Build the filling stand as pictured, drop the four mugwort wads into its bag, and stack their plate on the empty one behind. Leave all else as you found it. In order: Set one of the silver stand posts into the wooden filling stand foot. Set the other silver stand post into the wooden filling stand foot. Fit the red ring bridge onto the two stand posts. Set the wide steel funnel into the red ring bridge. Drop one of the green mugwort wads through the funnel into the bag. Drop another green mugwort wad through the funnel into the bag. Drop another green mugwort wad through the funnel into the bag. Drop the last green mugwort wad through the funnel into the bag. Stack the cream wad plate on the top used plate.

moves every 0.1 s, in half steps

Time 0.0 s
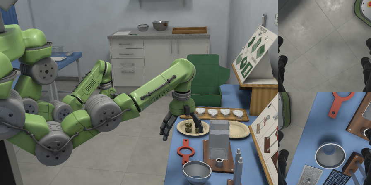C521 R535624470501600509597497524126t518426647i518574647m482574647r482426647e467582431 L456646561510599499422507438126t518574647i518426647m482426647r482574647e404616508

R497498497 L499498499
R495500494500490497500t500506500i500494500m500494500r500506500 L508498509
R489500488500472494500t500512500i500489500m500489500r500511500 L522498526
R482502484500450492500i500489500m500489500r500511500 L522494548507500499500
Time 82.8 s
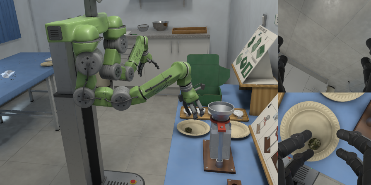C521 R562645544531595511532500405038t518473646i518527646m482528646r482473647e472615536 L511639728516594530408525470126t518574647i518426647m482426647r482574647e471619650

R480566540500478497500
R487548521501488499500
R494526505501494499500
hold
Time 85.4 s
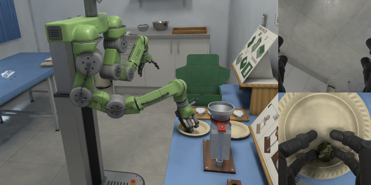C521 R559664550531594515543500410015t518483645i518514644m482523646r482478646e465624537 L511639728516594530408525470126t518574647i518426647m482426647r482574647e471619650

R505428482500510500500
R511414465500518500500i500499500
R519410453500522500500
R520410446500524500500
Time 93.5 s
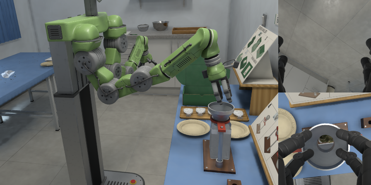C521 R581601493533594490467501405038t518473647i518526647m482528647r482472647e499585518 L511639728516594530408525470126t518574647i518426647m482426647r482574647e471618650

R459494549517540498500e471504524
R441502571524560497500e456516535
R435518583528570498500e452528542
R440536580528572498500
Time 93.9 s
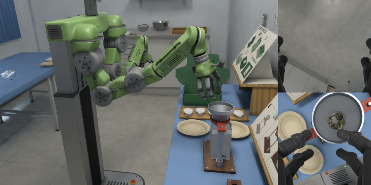C521 R571602506532594492435516426039t518472647i518527647m482528646r482472647e491589525 L511639728516594530408525470126t518574647i518426647m482426647r482574647e471619650

R449558569528572501500
R455576558528574501500
R450582549528574501500
R440580547528574501500
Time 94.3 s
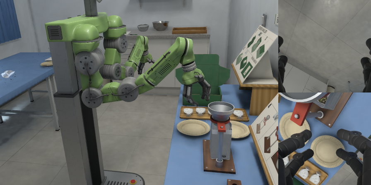C521 R561616520529595495407527474039t518472647i518528647m482528646r482472647e482603531 L511639728516594530408525470126t518574647i518426647m482426647r482574647e471619650

R435574547527572502500e437558520
R432574547525572504500
R430572546525574504500e430550516 Le500498500
R429572544525574504500
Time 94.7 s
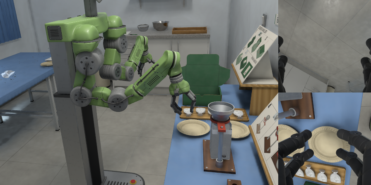C521 R547631530527596498408526530039t518472647i518528647m482528646r482472647e468616534 L511639728516594530408525470126t518574647i518426647m482426647r482574647e471618650

R431568543525572504500e422538513
R433564543523568504500e423530509 Le499496499
R445550535517556503500e439522505 Le499496499
R461536523513538505500e460516501 Le500498500
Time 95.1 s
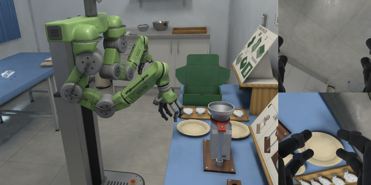C521 R533644539525597500434517573039t518472647i518528647m482528646r482472647e452624536 L511639728516594530408525470126t518574647i518426647m482426647r482574647e471618649

R480518511508520503500e480506499 Le500496500
hold
hold
hold
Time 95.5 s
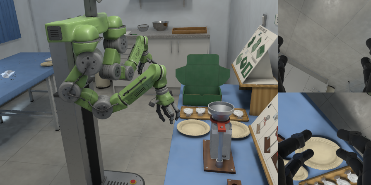C521 R531647540524597501440514579039t518472647i518528647m482528646r482472647e450625536 L511639728516594530408525470126t518574647i518426647m482426647r482574647e471617649

hold
hold
B504500500
B515500500
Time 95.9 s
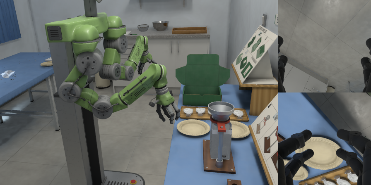C521 R531646540524597501440514579039t518472647i518528647m482528646r482472647e450624536 L512638728516594530408526470126t518574647i518426647m482426647r482574647e471617649

B529500500
B541500500
B546500500
B543500500
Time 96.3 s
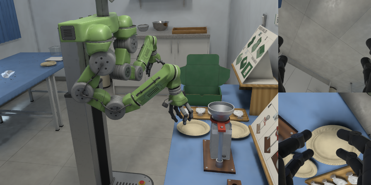C521 R549647536523597501440513579039t518472647i518528647m482528646r482472647e465624533 L530639724516594530408525470126t518574647i518426647m482426647r482574647e486617646

B533500499
B517500499
hold
hold
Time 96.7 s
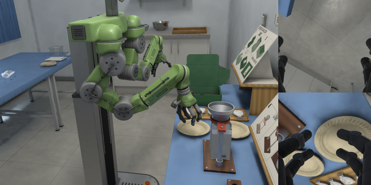C521 R555647535524597501440513579039t518472647i518528647m482528646r482472647e473624531 L536639722516594530408525470126t518574647i518426647m482426647r482574647e495617644

hold
hold
hold
hold
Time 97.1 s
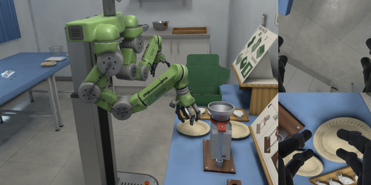C521 R555647535523597501440513579039t518472647i518528647m482528646r482472647e473624531 L536639722516594530408525470126t518574647i518426647m482426647r482574647e495617644

hold
hold
hold
hold
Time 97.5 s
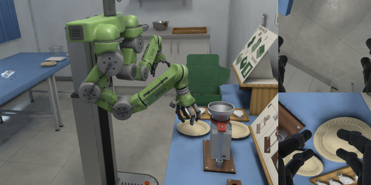C521 R555647535524597501440514579039t518472647i518528647m482528646r482472647e474624531 L535639723516594530408525470126t518574647i518426647m482426647r482574647e495617644

Rt500499500i500501500m500501500r500499500
Rt500487502i500513502m500513502r500487502
Rt500459499i500539500m500539500r500461500
Rt500442489i500559490m500561489r500438489
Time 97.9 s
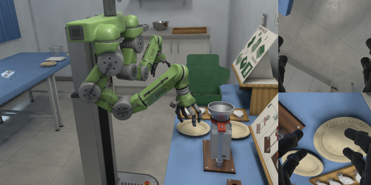C521 R555647535524597501440513579086t518447649i518549649m482550649r482450649e474624531 L536639722516594530408525470126t518574647i518426647m482426647r482574647e495617644

Rt500444480i500561480m500562480r500438480
Rt500463480i500542480
hold
hold
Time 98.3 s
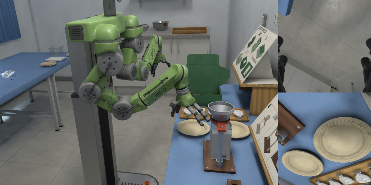C521 R555647535524597501440513579126t518404632i518600630m482601630r482399630e474624531 L535639722516594530408525470126t518574647i518426647m482426647r482574647e495617644

Rt500492493i500503498r500498498
hold
R499498501t500499499
R504494510500500503500
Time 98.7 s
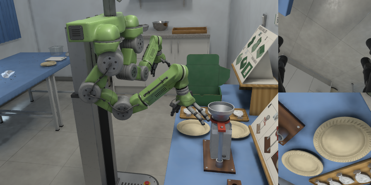C521 R555647535523597501440513579126t518399627i518603628m482602629r482398629e474624531 L535639722516594530408525470126t518574647i518426647m482426647r482574647e495617644

R510496523500500508500
R521512546499500517500
R529530566499500523500
R533538573498500524500
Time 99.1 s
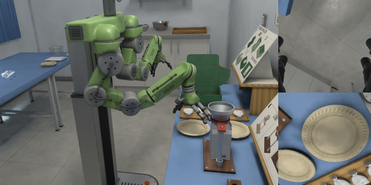C521 R560650546510600500439506579126t518399627i518603628m482602629r482398629e483620533 L535639722516594530408525470126t518574647i518426647m482426647r482574647e495618644

R529540566499500523500e561478525 Le500502500
R517538542501500516500e536484515 Le500504500
R505532517501500507500e515500508
R498518504e501508501
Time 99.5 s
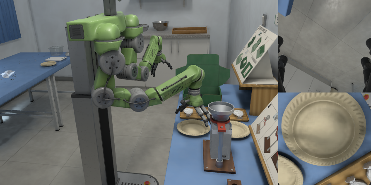C521 R563658554499600499439500579126t518399627i518603628m482602629r482398629e492617537 L536639723516594530408525470126t518574647i518426647m482426647r482574647e495618644

Re499504501
R497500497
hold
R499502499
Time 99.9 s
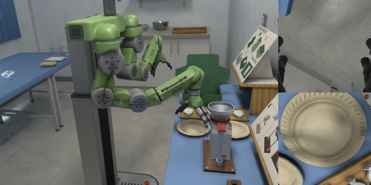C521 R563658554500600500439500579126t518399627i518603628m482602629r482398629e491618537 L536639723516594530408525470126t518574647i518426647m482426647r482574647e495618644

R499512499
R499526496
R500536494
R499538496
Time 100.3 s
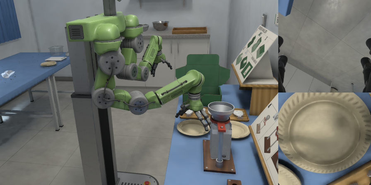C521 R563664554500600500439500579126t518399627i518603628m482602629r482398629e491621537 L536639723516594530408525470126t518574647i518426647m482426647r482574647e495618644

R497534497
R499524499
R497512500
hold
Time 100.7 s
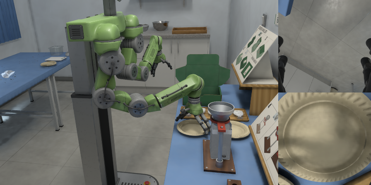C521 R563669554500600500439500579126t518399627i518603628m482602629r482398629e490624536 L536639723516594530408525470126t518574647i518426647m482426647r482574647e495618644

hold
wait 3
R500498497
hold
hold
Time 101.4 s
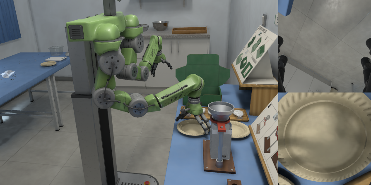C521 R563669554500600500439500579126t518399627i518603628m482602629r482398629e490624536 L536639723516594530408525470126t518574647i518426647m482426647r482574647e495618644

R497500497t500501500i500499500
Rt500506505i500493504m500493504r500507504
R499502499t500512510i500487508m500487508r500513508
Rt500513511i500487509m500487508r500513509
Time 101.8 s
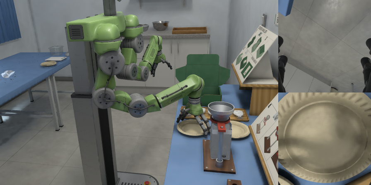C521 R563669553500600500439500579126t518407634i518593634m482594634r482406634e490625536 L536639723516594530408525470126t518574647i518426647m482426647r482574647e495618644

Rt500512509i500488508m500488508r500512508
Rt500500499i500499500m500499500r500501500
Rt500502501i500495503m500495503r500504502
Rt500504501i500493503m500493503r500506502
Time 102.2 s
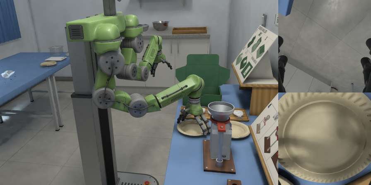C521 R563669553500600500439500579126t519409635i518591636m482591635r482409636e490625536 L536639723516594530408525470126t518574647i518426647m482426647r482574647e495618644

R499498499m500493504r500507504
R497482497
R500464497
R520454495500498500500
